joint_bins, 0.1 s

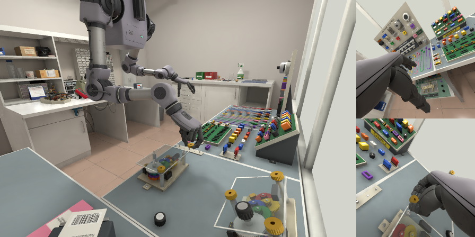R joints -11 5 105 -4 -58 14, 423 -314 102, 1 0 -100, 98 -18 1, 18, tips 15 30 124, 22 63 125, 5 62 125, -12 43 56, -28 40 51. L joints -46 20 133 -4 -36 23, 290 320 189, 24 0 -97, -97 0 -24, 96, tips 15 12 123, 26 -105 124, 5 -106 125, -16 -106 122, -40 -102 103. Torso joints 575. Base. Camera 503 -867 391, -22 92 -31, 97 22 -1

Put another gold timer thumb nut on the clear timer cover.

125 126 130 120 127 139 8 128 128 128 128 128 128 128 128 128 128 128 128 128 128 128 128 128 128 128 128 128 255 128 128 128 128 128 128 128 128 128 128 128 128 128 128 128 128 128 128 128
